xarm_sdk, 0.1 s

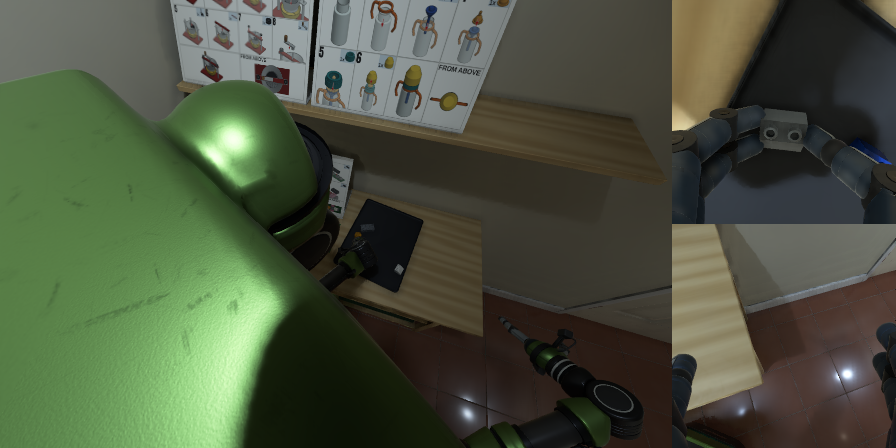R 597 -201 1054, 62 19 -76, 43 -89 13, 126, tips 0 -75 146, 12 74 147, -12 74 147. L 336 316 896, 0 0 -100, 55 84 0, 25, tips 0 21 144, 12 -22 147, -12 -22 146. Base. Head 58 59. Camera 68 57 1805, 27 44 -86, 85 -53 0
right.set_servo_cartesian([597.4, -200.9, 1054.4, 170.6, -39.5, 31.6])
right.set_gripper_position(850)
right.move_thumb(0.0, -74.9, 145.6)
right.move_index(11.5, 73.7, 146.7)
right.move_middle(-11.5, 73.7, 146.7)
left.set_servo_cartesian([336.2, 315.8, 895.5, 180.0, 0.2, 146.8])
left.set_gripper_position(171)
left.move_thumb(0.0, 20.7, 144.1)
left.move_index(11.5, -21.8, 146.6)
left.move_middle(-11.5, -21.9, 146.3)
base.move(0.0, 0.0, 0.0)
head.move(58.3, 59.2)

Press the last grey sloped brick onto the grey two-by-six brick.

right.set_servo_cartesian([597.5, -200.9, 1054.2, 170.7, -39.5, 31.5])
left.set_servo_cartesian([336.2, 315.5, 906.1, 180.0, 0.2, 146.8])
left.set_gripper_position(74)
left.move_thumb(0.0, 0.2, 135.4)
left.move_index(11.5, -2.9, 139.6)
left.move_middle(-11.5, -3.0, 139.3)
base.move(0.1, 0.0, 0.0)
